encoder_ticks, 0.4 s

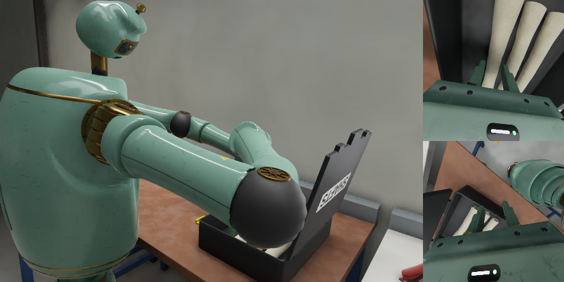R joints 77 74 -73 139 121 -113 30, 328 -290 152, -1 0 -100, -94 34 1, 39. L joints 85 -12 -97 55 108 -88 115, 496 -123 54, 4 -9 -100, 35 -93 10, 36. Torso joints 325. Base. Camera -42 -776 509, 48 84 -24, 87 -48 4
2924,2892,1214,3624,3430,766,2391,39,3018,1912,943,2677,3281,1047,3354,36,325,0,0,2048

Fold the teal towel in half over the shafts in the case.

2924,2892,1214,3624,3429,766,2391,39,3052,1936,956,2728,3310,1015,3388,39,325,0,0,2048
